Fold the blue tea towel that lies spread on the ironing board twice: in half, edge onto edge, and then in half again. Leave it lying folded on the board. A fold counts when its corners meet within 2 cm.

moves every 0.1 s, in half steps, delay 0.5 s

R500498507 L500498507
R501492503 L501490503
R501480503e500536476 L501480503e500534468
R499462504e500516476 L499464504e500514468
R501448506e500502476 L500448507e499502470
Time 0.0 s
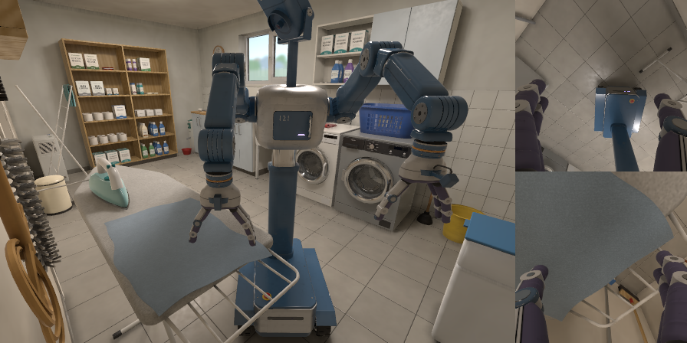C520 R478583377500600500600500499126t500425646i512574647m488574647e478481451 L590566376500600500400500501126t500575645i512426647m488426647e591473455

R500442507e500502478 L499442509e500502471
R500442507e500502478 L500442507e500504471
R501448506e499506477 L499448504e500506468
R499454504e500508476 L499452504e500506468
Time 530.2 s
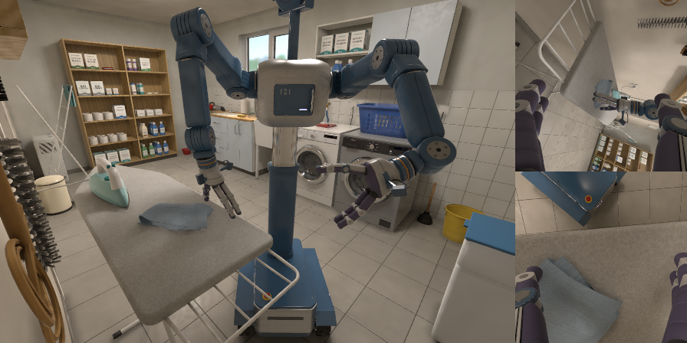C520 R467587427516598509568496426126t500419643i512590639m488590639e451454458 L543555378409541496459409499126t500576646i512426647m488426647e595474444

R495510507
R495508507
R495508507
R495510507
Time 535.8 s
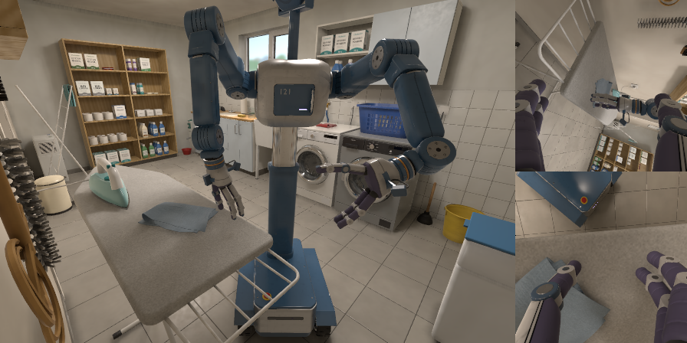C520 R474586422516598509567496426070t500468654i512560647m488550650e461453455 L543555378409541496459409499126t500576646i512426647m488426647e595474444

R457494541503532495500t500509495m500495498
R460494545503530495500t500508495
R461492543505528493500t500505497m500498499
R472494534504518498500
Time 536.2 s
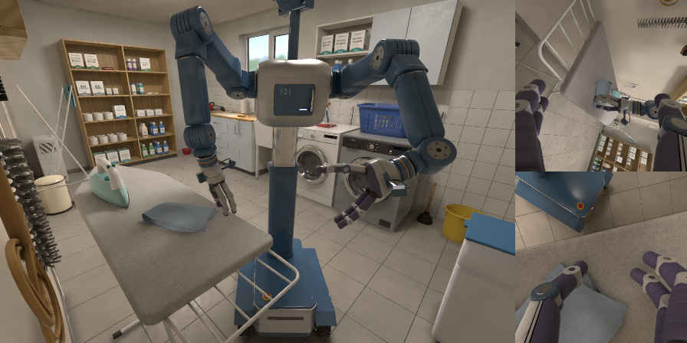C520 R468586427523597507552494415056t500477651i512557647m488543649e446454460 L543555378409541496459409499126t500576646i512426647m488426647e595474444

R483494522
hold
hold
hold
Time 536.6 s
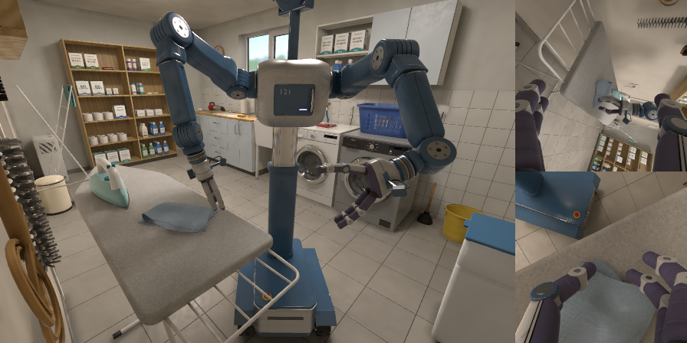C520 R461585433530595503532493405044t500487646i512557647m488538647e427457472 L543555378409540496460409499126t500576646i512426647m488426647e595474444

R492494516500500500500
Rt500510496m500508500
hold
Rt500509497
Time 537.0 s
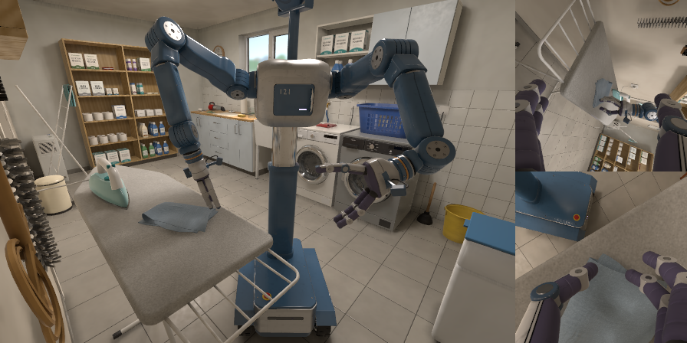C520 R460585434530595503529494404043t500488645i512557647m488538647e425458473 L543555378409540496460409499126t500576646i512426647m488426647e595474444

hold
hold
Rm500501500
hold
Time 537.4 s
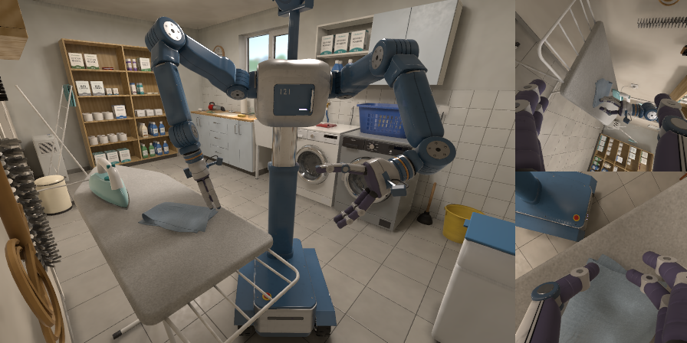C520 R460585434530595502529493404039t500494643i512557647m488542647e425458473 L543555378409541496459409499126t500576646i512426647m488426647e595474444

R492492516
hold
hold
hold
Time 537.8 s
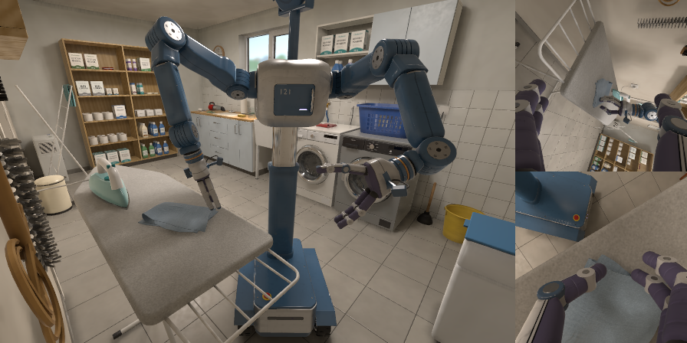C520 R460585434530595502529493404036t500498642i512557647m488545647e425458473 L543555378409541496459409499126t500576646i512426647m488426647e595474444

hold
Rm500490500
hold
Rm500492500
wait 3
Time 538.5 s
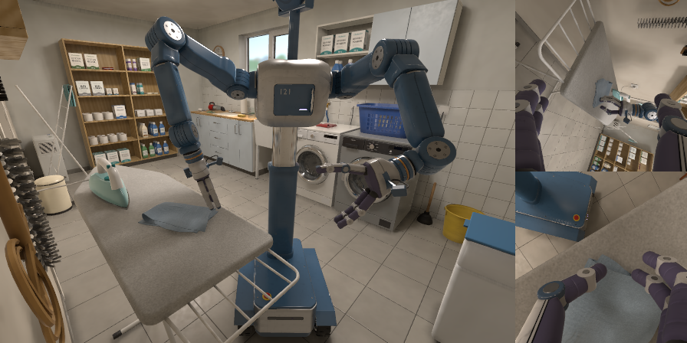C520 R460585434530595502529493404036t500498642i512557647m488545647e425458474 L543555378409541496459409499126t500576646i512426647m488426647e595474444

hold
hold
R492494516
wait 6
R493502524496496499500
R492508533489492498500
R491510538488490497500
